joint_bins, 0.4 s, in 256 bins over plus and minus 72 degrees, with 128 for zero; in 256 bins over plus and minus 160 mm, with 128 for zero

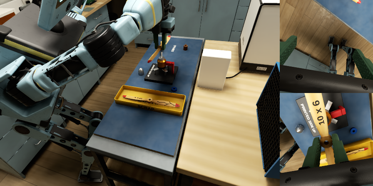R joints 147 5 -93 61 -69 101 -5, 571 -18 183, 0 -1 -100, 89 -47 1, 23. L joints 4 139 51 89 132 -99 35, 482 299 273, 0 0 -100, 0 -100 0, 110. Torso joints 316. Base. Camera 502 -753 577, -4 74 -67, 100 -2 -9

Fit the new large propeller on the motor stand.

125 122 128 122 126 127 118 0 128 128 128 128 128 128 128 255 128 128 128 128
